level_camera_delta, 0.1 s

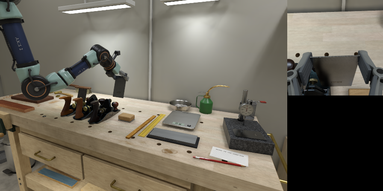R -132 168 1018, 32 62 72, 91 1 -42, 72. Base. Camera 391, 0 26 97, 100 -1 0

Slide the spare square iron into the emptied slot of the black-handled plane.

R500500500500500500488 B500545500
